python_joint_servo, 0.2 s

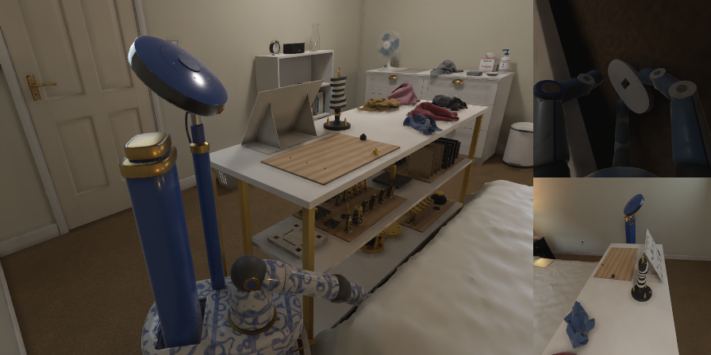R joints -8 112 39 41 77 11 33, 640 368 30, 43 63 -65, -35 -55 -76, 44, tips 0 -35 146, 29 14 149, -19 12 146. Torso joints 17. Base. Camera 91 -811 1249, 4 91 -40, 100 -7 -5
arm.servo_j([-0.146, 1.955, 0.685, 0.708, 1.336, 0.184, 0.583])
arm.gripper.move(0.044)
arm.move_thumb(0.000, -0.035, 0.146)
arm.move_index(0.029, 0.014, 0.149)
arm.move_middle(-0.019, 0.012, 0.146)
torso.move(0.017)
base.move(0.000, 0.000, 0.000)

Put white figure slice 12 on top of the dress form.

arm.servo_j([-0.159, 1.899, 0.609, 0.750, 1.301, 0.179, 0.647])
arm.gripper.move(0.029)
arm.move_index(0.021, 0.013, 0.147)
arm.move_middle(-0.010, 0.010, 0.143)
